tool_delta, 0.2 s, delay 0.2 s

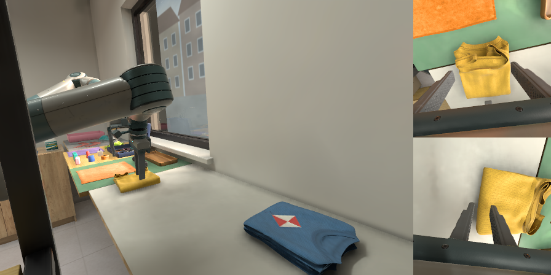R -296 285 858, -12 98 17, -54 -21 82, 33. L -396 219 1016, 9 98 -15, 84 0 54, 120. Base. Camera 353, -1 17 99, 100 6 0

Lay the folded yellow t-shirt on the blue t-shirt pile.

R500496523 L500500500 B500500500
